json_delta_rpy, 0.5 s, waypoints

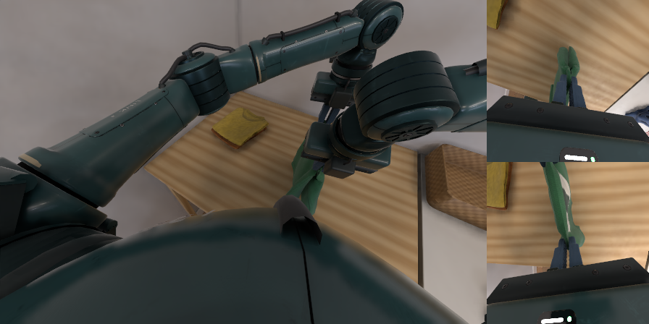R 342 -93 994, 34 -3 -94, -8 -100 0, 7. L 487 -104 992, 0 -1 -100, -7 -100 1, 7. Base. Head 14 53. Camera 102 18 1276, 59 15 -79, 25 -97 0

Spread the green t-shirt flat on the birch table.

{"right": {"position": {"x": 0.4, "y": 4.8, "z": -15.2}, "grip": 0.07}, "left": {"position": {"x": -0.1, "y": 3.6, "z": -14.3}, "grip": 0.06}, "base": {"forward": 0.1, "left": 0.1, "turn_left": 0.0}}
